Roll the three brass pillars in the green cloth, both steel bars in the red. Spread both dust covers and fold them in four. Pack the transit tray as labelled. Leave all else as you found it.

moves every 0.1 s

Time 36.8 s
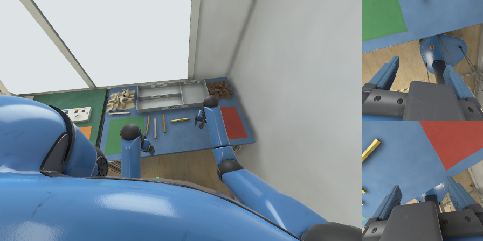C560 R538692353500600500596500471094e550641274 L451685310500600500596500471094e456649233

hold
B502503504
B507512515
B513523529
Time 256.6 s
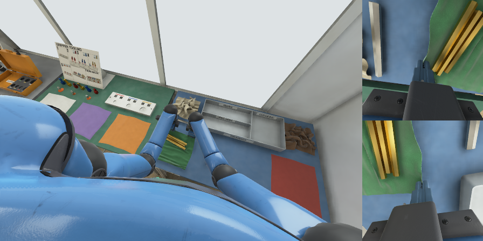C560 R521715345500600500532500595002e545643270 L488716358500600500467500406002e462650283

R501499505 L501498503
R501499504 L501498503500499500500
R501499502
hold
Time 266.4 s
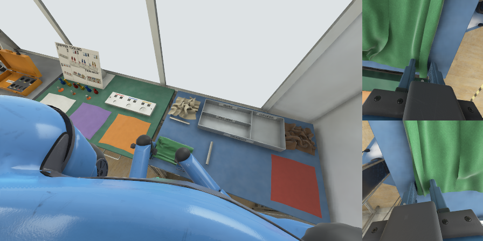C560 R505723298501600500532500595029e552653235 L455724315500600500468500405030e454650236

R500502499 L500502499
R500501498500500500490 L500500499500500500489
R499500498 L500499498
R499499498500500500490 L499499498500500500484
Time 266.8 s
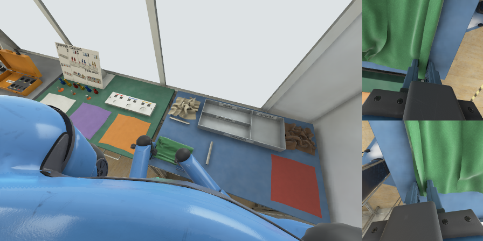C560 R504724298500600500532500595019e553653235 L455724315500600500468500405019e454650236

R499499498 L499500497
R499500498500500500496 L499500497500500500496
R499500497 L499500497
R499500497500500500495
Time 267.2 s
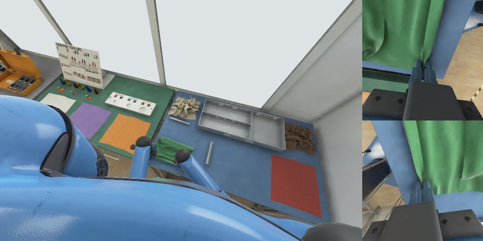C560 R504724297500600500532500595005e553653235 L455724314500600500468500405008e454650235

L500500498
R500500498 L499500498
hold
L500500499
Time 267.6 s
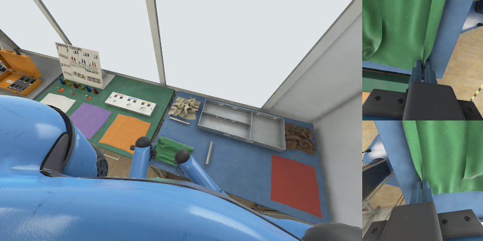C560 R504724296500600500532500595002e553653234 L455724313500600500468500405008e454650235

hold
hold
hold
R500497501 L500497501
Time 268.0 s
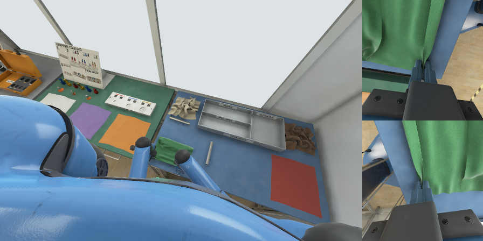C560 R504724296500600500532500595002e553653234 L455724313500600500468500405008e454650234

R500494502 L501494503
R501489504 L502489505
R502485506 L502485507
R503482508 L503482509
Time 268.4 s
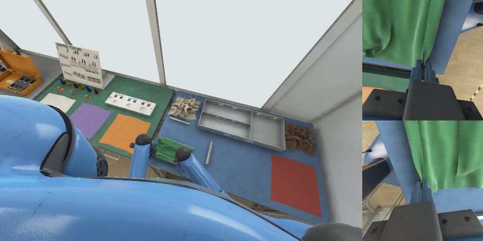C559 R504719298500600500532500595002e553653235 L455719315500600500468500405008e454650236

R504480511 L504480511
R504479513 L505479514
R504480514 L505480516
R505481516 L505481517
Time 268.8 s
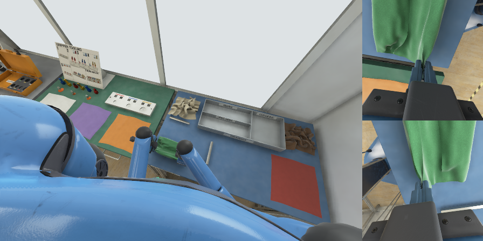C559 R506710304500600500532500595002e552653237 L458710322500600500468500405008e453651241

R506482517 L506481518
R506483518499500500500 L507483519
R506486518 L507486520499500500500
R507489519498500501500 L507490522497501501500
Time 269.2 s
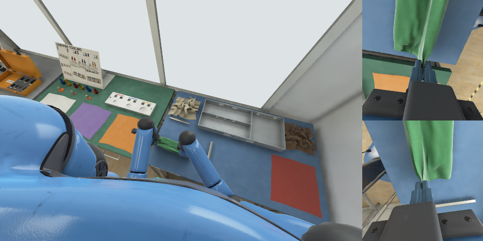C559 R509703312499600499532501595002e549652243 L460703330500600499468499405008e453653250

R507492520497500501500 L507493523496500501500
R507496521496500501500 L508496523496500501500
R507499520496500501500 L508499522496500501500
R506503520496500501500 L507502521496500502500
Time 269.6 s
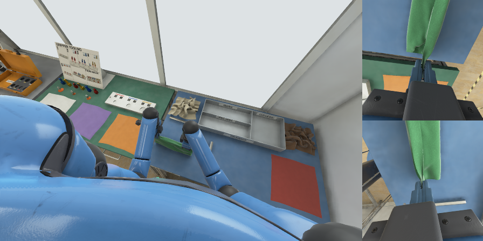C560 R512702321498600493532508595002e547650251 L464702340498600492468492406008e455653264

R506506519496500501500 L507505521496500502500
R506508518496500501500 L507508520496500501500
R506509518496500502500 L506509520496500501500
R506510516496500502500 L506510518496500501500
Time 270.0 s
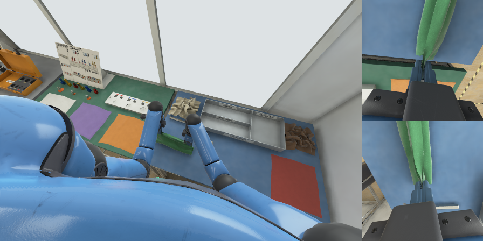C559 R515705329495599486531515594002e545647261 L467706349496599486468485406008e457652277

R505511515496500501500 L506511516496500501500
R504512512496500501500 L505512513496500501500
R503512510497500501500 L504513511497500502500
R503513508497500501500 L503513509497500502500
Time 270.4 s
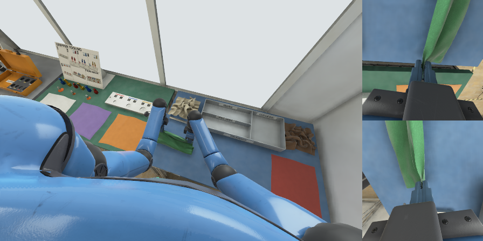C560 R516711334494598480531521593002e544643269 L469711355493598480469479407008e459649287

R503513507496500502500 L503513508496500501500
R502512506497500502500 L502512508497500501500
R502511506497500501500 L502511507498500501500
R501508504 L501507504498500500500
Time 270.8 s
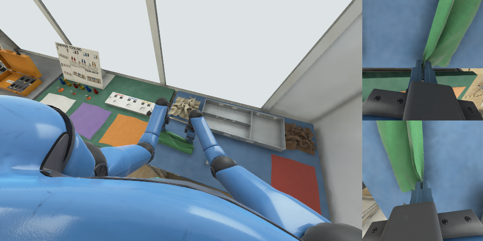C560 R517717337492596475530527592002e543639277 L470717358492596475469474409008e460647294

R501504502 L501504502499500500500
hold
L500500500
R500499499499500500500
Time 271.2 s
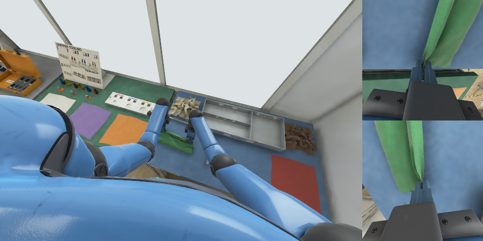C559 R517717337492596475530527592002e543638278 L470717358492596474469473409008e461646296

R500500500
hold
hold
hold
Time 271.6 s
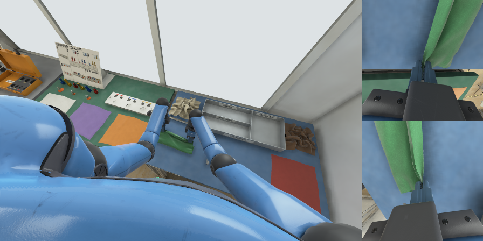C560 R517717337492596474530527591002e543637279 L470718358492596474469473409008e461646296

hold
hold
hold
hold
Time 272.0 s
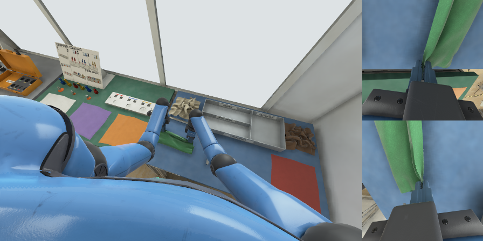C559 R517717337492596474530527591002e543637279 L470717358492596474469473409008e461646296

hold
hold
hold
hold
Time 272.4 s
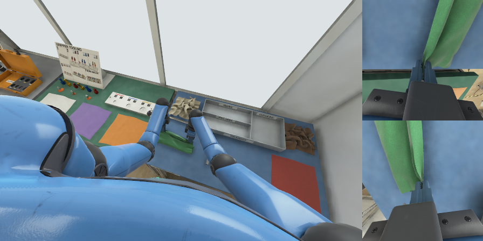C560 R517717337492596474530527591002e543637279 L470717358492596474469473409008e461646296

hold
hold
hold
hold
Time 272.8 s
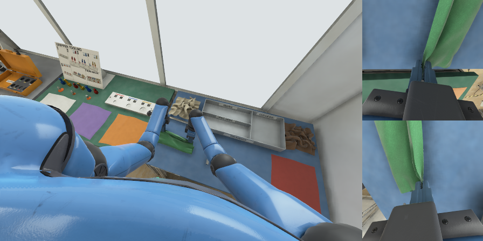C560 R517717337492596474530527591002e543637279 L470717358492596474469473409008e461646296

hold
hold
hold
hold
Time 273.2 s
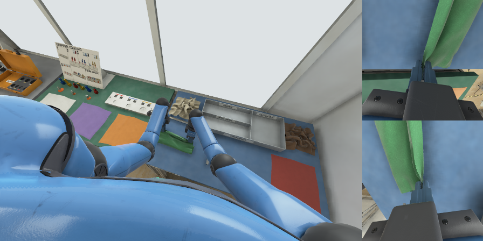C560 R517717337492596474530527591002e543637279 L470717358492596474469473409008e461646296

hold
hold
hold
hold
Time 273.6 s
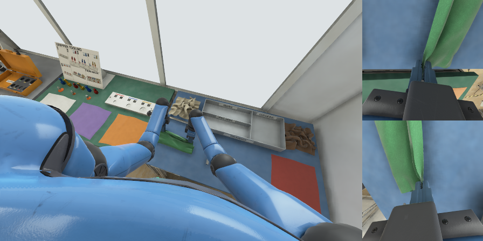C560 R517717337492596474530527591002e543637279 L470717358492596474469473409008e461646296

R500501500 L500501500
R500502500501500500500 L500503500501500500500
R500505501502500500500 L500505501502500500500
R501507502503500499500 L501507501502500499500
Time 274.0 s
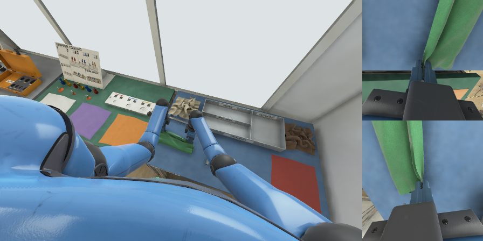C560 R517719338492597476530525592002e543637279 L470719359492597476469475408008e461646296

R501508502503500499500 L501508501503500499500
R501509502503500499510 L500508502503500499497
R501507502503500499505 L501507502503500499500
R501505503503501499512 L501505503503500499507
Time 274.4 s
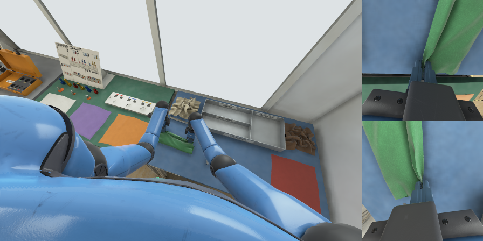C560 R518722339493598480531521593002e543638278 L470723359493598480469479407008e460647295

R501503504 L501502503502500499500
R501501504502500499520 L501500503502500499520
R501499504 L501500504
R501499503502500500500 L501500503502500500500
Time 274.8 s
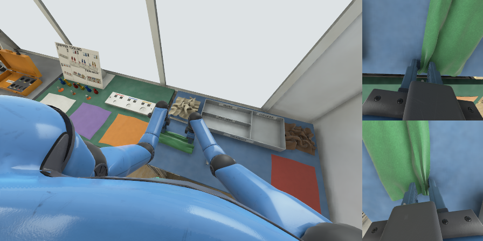C560 R518723340494598483531518593026e543637278 L471723361495598483469482407026e460647294

L501499503
R501500501
hold
hold
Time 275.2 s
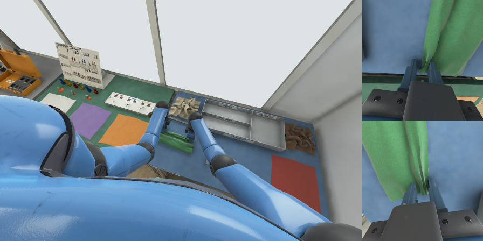C560 R519723341494599484531517593026e543638278 L471723362494599484469483407026e460647295

hold
R500497500501500499500 L500497500501500499500
R501493500 L501493501
R502488501502500499500 L501488502502500499500
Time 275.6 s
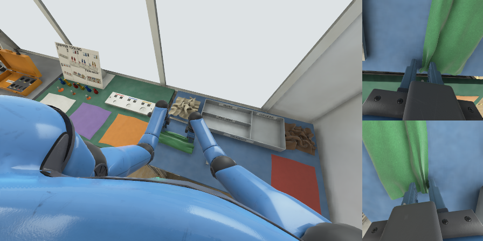C560 R519721341495599485532516594026e543638277 L471721362495599485468484406026e460647294

R503484502503500499500 L502484502504499499500
R505483499504500499500 L504483500504496499500
R507484496505500499513 L506484499504493499511
R510489492504500498500 L509488496504490500500
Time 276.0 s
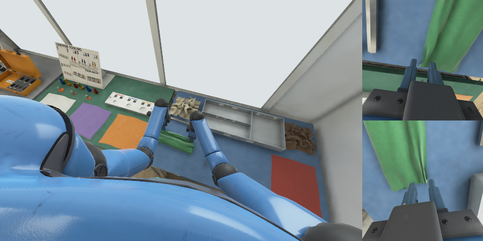C560 R521714340497600492532509594026e545642270 L473714362498600491476491403026e460648289

R513494488503500498522 L511492493503487500519
R514498486503500499500 L512496491503485499500
R514499485503500499517 L513497490503484499520
R514499485503500499500 L513498489503484500500
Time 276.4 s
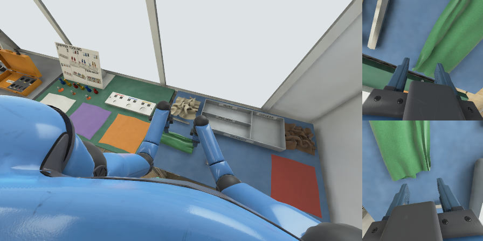C560 R528712334499600497532504595058e549647261 L479712358500600496499496400054e460650284

R514499485503500499507 L513497490503484500507
R512500486502500499500 L512498490503484499500
R509500487502500499500 L511499491502484499504
R506501490 L508500491501483500500
